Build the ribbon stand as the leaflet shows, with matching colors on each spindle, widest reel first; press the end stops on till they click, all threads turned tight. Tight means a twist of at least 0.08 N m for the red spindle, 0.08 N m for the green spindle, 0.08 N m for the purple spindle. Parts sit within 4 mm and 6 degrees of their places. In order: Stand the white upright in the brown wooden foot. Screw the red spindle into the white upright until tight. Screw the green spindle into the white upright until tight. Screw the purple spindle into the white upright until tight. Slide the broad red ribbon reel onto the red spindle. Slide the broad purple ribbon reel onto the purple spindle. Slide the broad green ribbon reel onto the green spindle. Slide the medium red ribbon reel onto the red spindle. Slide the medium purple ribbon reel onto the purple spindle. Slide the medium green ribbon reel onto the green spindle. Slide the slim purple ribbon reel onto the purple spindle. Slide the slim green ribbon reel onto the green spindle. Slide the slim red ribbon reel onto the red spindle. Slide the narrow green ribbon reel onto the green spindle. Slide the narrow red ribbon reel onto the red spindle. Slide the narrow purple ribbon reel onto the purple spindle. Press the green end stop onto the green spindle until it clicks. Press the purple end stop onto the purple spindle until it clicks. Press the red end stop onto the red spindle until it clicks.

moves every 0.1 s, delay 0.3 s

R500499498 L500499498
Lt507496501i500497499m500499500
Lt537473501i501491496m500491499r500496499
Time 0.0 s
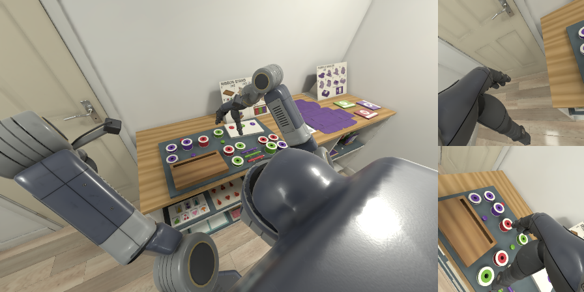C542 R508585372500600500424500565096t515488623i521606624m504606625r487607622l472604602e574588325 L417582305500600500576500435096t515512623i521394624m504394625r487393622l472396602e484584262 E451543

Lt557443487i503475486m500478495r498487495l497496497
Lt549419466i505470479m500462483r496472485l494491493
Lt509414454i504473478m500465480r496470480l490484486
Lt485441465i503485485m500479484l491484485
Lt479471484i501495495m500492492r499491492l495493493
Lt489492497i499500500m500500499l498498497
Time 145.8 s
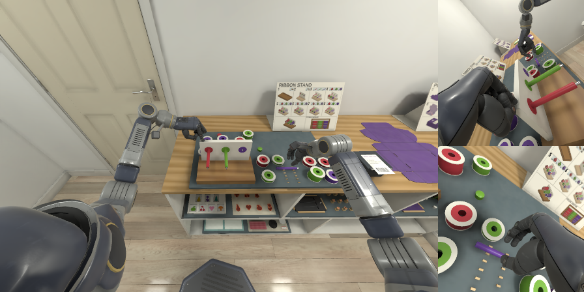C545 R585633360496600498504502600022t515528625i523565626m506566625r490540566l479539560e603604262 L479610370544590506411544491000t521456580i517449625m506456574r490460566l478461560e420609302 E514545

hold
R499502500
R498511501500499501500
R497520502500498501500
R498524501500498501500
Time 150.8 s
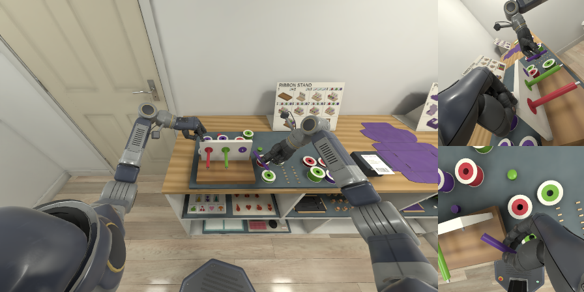C545 R546624352423557471536577553008t514535625i524557626m506558625r490543556l478542551e597595279 L479610370544590505411544491000t521456580i517449625m506456574r490460566l478461560e420609302 E514545

R484498496493515492500
R484499495493514491500
R484499494494514491500
R484499494496514490500
R485500495497514489500
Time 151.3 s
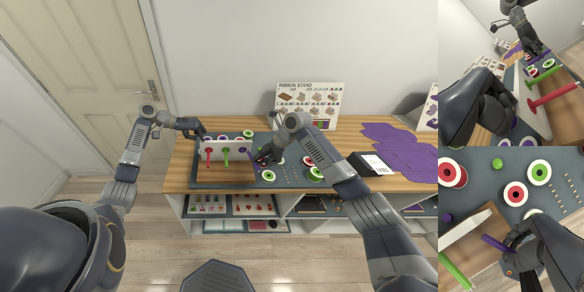C545 R537622350425564484559576528008t514535625i524557626m506558625r490543556l478542551e593592284 L479610370544590506411544491000t521456580i517449625m506456574r490460566l478461560e420609302 E514545

R487500495497511491500
R491501497498508494500
R496501504499504497500 Li500500499
R499500510499501499500
R500500509
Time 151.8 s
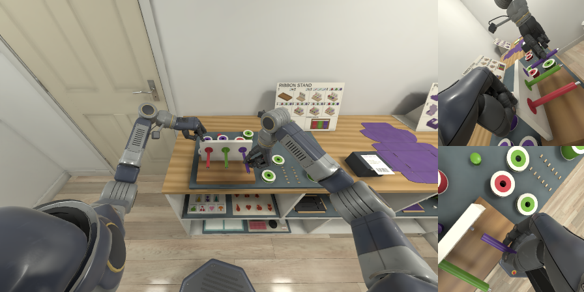C545 R529623348436577498577564504008t514535625i524557626m506558625r490543556l478542551e586589290 L479610370544590505411544491000t521456580i517449625m506456574r490460566l478461560e420609302 E514545

hold
hold
hold
R501501502501502500500
R501501503501503499500 Li500501499
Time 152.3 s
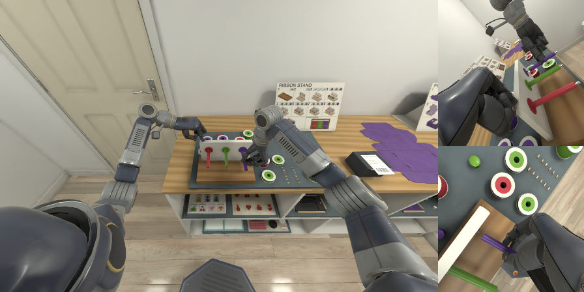C545 R528623351438578498578562501008t514535625i524557626m506558625r490543556l478542551e583588292 L479610370544590505411544491000t521456580i517449625m506456574r490460566l478461560e420609301 E514545

R500501503
R500500503500501500500t503522492
hold
R500500500
hold
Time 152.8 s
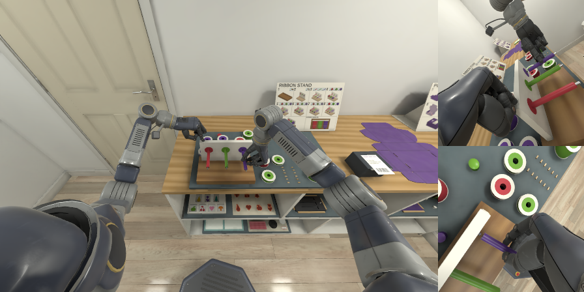C545 R528623352439579501579562499008t514535625i524557626m506558625r490543556l478542551e583587292 L479610370544590505411544491000t521456580i517449625m506456574r490460566l478461560e420609301 E514545

hold
R500501501
R500501502
R500500502
R500500503
R500500504
R501500504
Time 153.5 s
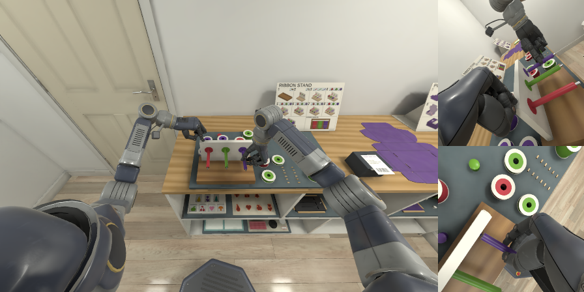C545 R528623352438579501579562499008t514535625i524557626m506558625r490543556l478542551e583587292 L479610370544590505411544491000t521456580i517449625m506456574r490460566l478461560e420609301 E514545

R502501503500499506500
R502502503500500513500e510508492
R503503502500500516500
R503503502500500516500
R503503502500500516500
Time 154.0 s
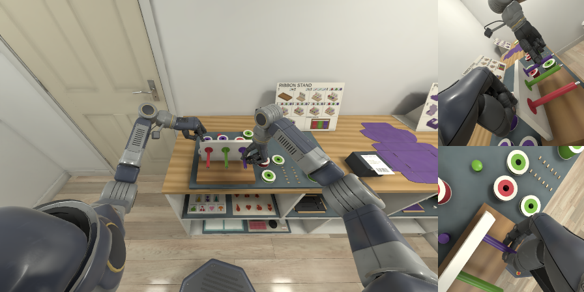C545 R528623354436577500577564500008t514534625i524557626m506558625r490543556l478542551e583588292 L479610370544590506411544491000t521456580i517449625m506456574r490460566l478461560e420609301 E514545

R503503502500501517500
R503503502500501517500
R502503502500500516500
R502503502501500516500
R502504502501501516500
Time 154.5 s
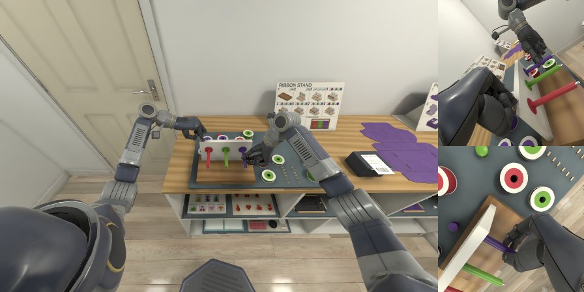C545 R528624354414551500551586499008t514534625i524557626m506558625r490543556l478542551e588597285 L479610370544590506411544491000t521456580i517449625m506456574r490460566l478461560e420609302 E514545

R502504502500501516500
R502503501500500515500t505523492
R502502499500500510500
R501501496
Re504501496
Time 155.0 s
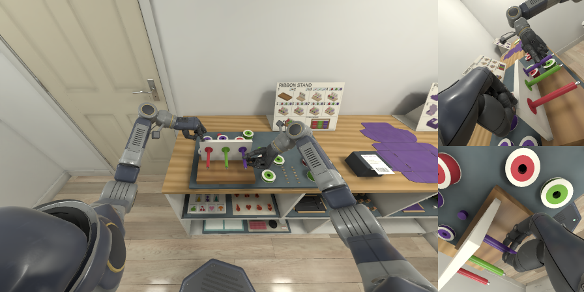C545 R528624354403523500523597499008t514534625i523557626m506557625r490543556l478542551e587604279 L479610370544590506411544491000t521456580i517449625m506456574r490460566l478461560e420609302 E514545

hold
R501500498
hold
Rt502518494i498491496m500493496
R500499500501499498500t500506498i499497499m500497499
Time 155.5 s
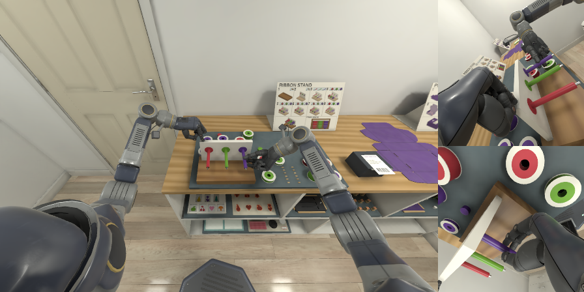C545 R529624353402518500518598499008t515534625i524557626m506557625r490543556l478542551e588605277 L479610370544590505411544491000t521456580i517449625m506456574r490460566l478461560e420609301 E514545

R499499501501498497500t500499500i500501500m500501500
R499499499501499497500t500498500i500502500m500502500
R499499497t500497500i500503500m500503500
R496499496500500500500t500496500i500503500m500504500
R492501497t500490500i500512500m500512500r500498504l500499504
R486509498r500499503l500499503
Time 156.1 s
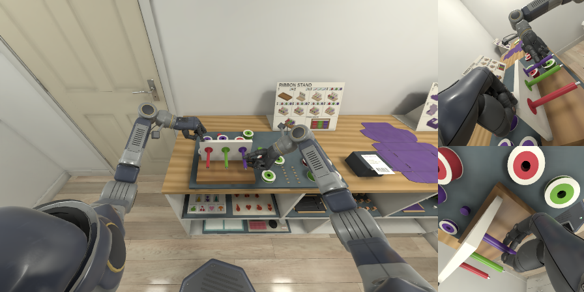C545 R528624353402521499521598501013t515532625i524560626m506560625r490543556l478542551e588605278 L479610370544590505411544491000t521456580i517450625m506456574r490460566l478461560e420609301 E514545

R483518498i500507500m500506500r500498506l501498505
R493527499r500499504l500500503
R505531500r500500504l500500503
R511521500t500503499r500500502l500500503 Li500500499
R513514500t501510499m500506501r500500502l500500502
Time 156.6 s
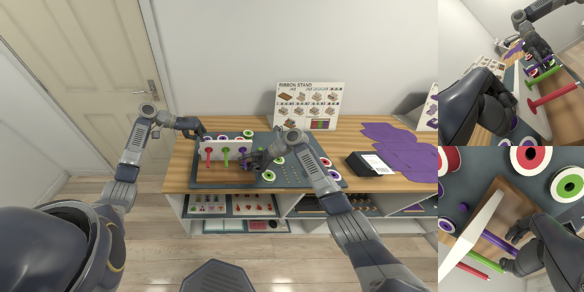C545 R523628351402521499521598501034t515522625i524571626m506571625r490542560l478540554e586607277 L479610370544590506411544491000t521456580i517449625m506456574r490460566l478461560e420609302 E514545

R516508501t501514499m500512502r500500502l501500501
R520504501t501517499m500515502r500500502l501500501
R521501501t501519498m500515501r500499501
R522500501t501522497m500513500r500499501l500499501 Li500503499
R522498501t501525497e510495497
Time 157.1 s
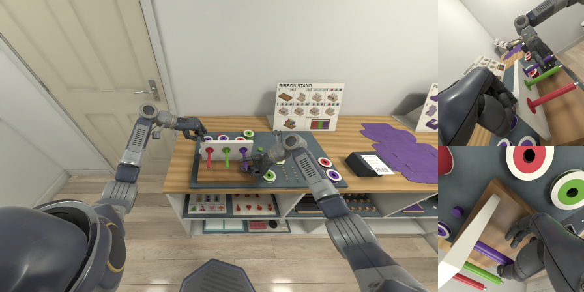C545 R527632352402522499522598502043t515511625i524571626m506564625r490541565l478540558e587608277 L479610370544590505411544491000t521456580i516448626m506456574r490460566l478461560e421609302 E514545

R520495501t501527496
R506486501t502526495m500496500
R488478500t500502499m500493500 Li500502499
R472492499t499490502 Li500500499
R465513500t499487503m500497500
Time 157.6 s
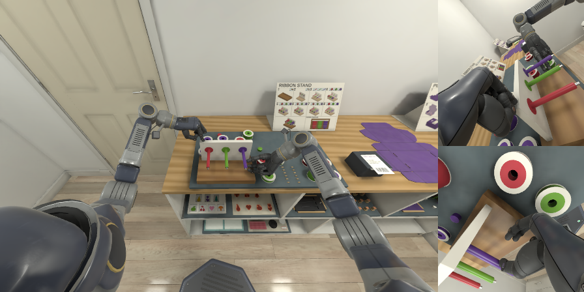C545 R534630352402522499522598501032t515528623i524571626m506579625r490540566l478539560e590606276 L479610370544590506411544491000t521456580i517450625m506456574r490460566l478461560e420609302 E514545

R480529500t500491502
R500533500m500499500 Li500500499
R511521500
R513514500t501508500
R517508501t501513499m500513502
